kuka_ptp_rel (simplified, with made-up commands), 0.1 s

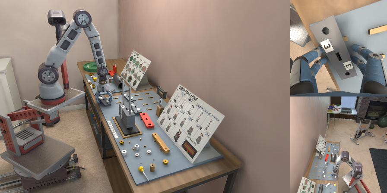R joints -51 31 138 0 11 14, 504 281 29, 0 0 -100, 80 61 0, 68, tips 18 -42 147, 18 42 147, -18 43 147, -18 -41 146. Torso joints 418. Base. Camera 1455 -861 798, -41 80 -44, 88 47 4

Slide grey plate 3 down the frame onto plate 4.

GRIP(63.9)
SET_thumb({thumb_x 0.0, thumb_y -2.8, thumb_z 0.1})
SET_index({index_x 0.0, index_y -1.5, index_z 0.0})
SET_ring({ring_x 0.0, ring_y 1.5, ring_z 0.0})
